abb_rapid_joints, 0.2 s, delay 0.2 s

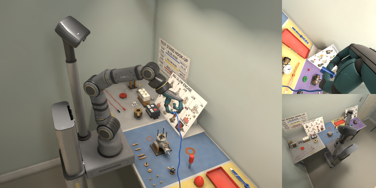R joints 43 -20 -2 89 -6 67 -31, 284 -265 482, -16 -40 -90, 92 -38 1, 1, tips 14 29 91, 15 47 92, 6 38 52. Torso joints 575. Base. Camera -167 -893 1108, 35 75 -57, 91 -41 2
MoveAbsJ [42.9,-19.8,-2.2,88.8,-6.0,67.1,-31.3], vmax, fine, tool0;
g_MoveTo 0.7;
Set_thumb [14.4,29.4,90.6];
Set_index [15.4,47.0,92.3];
Set_middle [5.5,38.5,52.2];
Set_torso [574.6];
Set_base [0.0,0.0,0.0];

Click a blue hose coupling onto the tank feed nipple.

MoveAbsJ [40.3,-15.9,1.8,73.2,-10.3,74.7,-36.8], vmax, fine, tool0;
g_MoveTo 0.5;
Set_thumb [18.0,51.9,75.1];
Set_index [20.9,26.0,73.7];
Set_middle [5.5,38.1,51.5];
Set_base [0.0,-0.2,0.0];
